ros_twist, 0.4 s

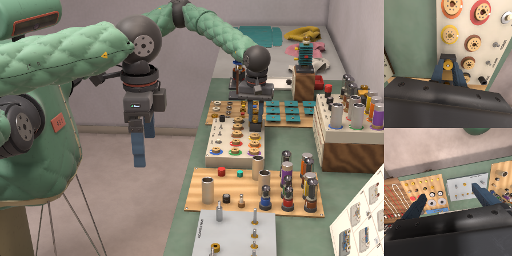R 508 -539 347, 0 0 -100, 0 100 0, 110. L 754 192 81, 0 0 -100, -98 21 0, 22. Base. Camera 676 -1408 793, -8 90 -42, 100 7 -3

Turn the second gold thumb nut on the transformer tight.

right_twist: {linear: {x: 0.000, y: 0.000, z: 0.000}, angular: {x: 0.00, y: 0.00, z: 0.00}}
right_gripper: {position: 0.110}
left_twist: {linear: {x: 0.000, y: 0.000, z: 0.002}, angular: {x: 0.00, y: 0.00, z: -1.96}}
left_gripper: {position: 0.000}
cmd_vel: {linear: {x: 0.000, y: 0.000}, angular: {z: 0.000}}
